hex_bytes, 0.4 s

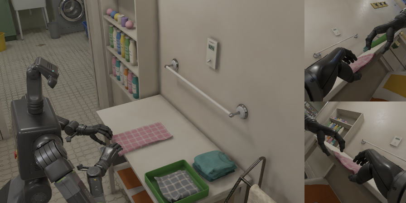R -230 1083 1314, 30 62 73, 23 -79 57, 46, tips 15 16 124, 21 77 126, 4 78 126, -12 78 121, -28 80 109. L -283 1084 1429, 76 62 -22, -59 79 17, 46, tips 14 -17 124, 21 -78 126, 4 -78 125, -13 -78 122, -28 -80 109. Base. Camera 1841, -1 50 86, 100 2 0

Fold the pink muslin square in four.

7F481182C8008008008147FC7ED80080080E8008008138008008128008008128007F480380A800800800855800800800800800800800800800800800800800800800800800800
